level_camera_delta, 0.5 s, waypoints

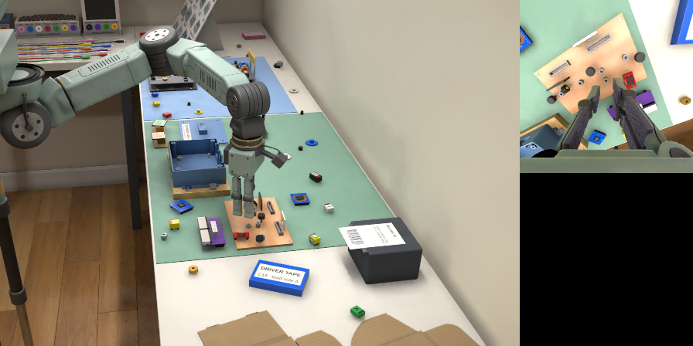R -15 735 1200, -1 100 0, -33 0 -95, 21. Base. Camera 1578, 1 48 88, 100 -2 0

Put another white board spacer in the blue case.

R500536501499500499500 B500500500
